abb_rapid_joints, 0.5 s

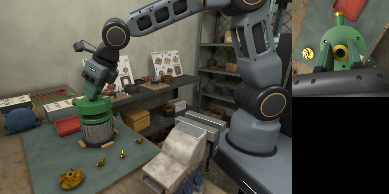R joints 12 15 97 -14 41 -152, 568 -143 1107, 43 -26 -87, -53 -85 -1, 30. Torso joints 499. Base. Camera 546 368 1259, -26 -90 -34, -96 29 -2
MoveAbsJ [12.4,14.5,96.8,-14.1,41.0,-151.8], vmax, fine, tool0;
g_MoveTo 30.0;
Set_torso [498.8];
Set_base [0.0,0.0,0.0];

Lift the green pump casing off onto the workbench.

MoveAbsJ [7.1,21.2,78.1,-15.6,54.3,-146.8], vmax, fine, tool0;
g_MoveTo 0.0;
Set_base [-0.1,0.1,0.0];
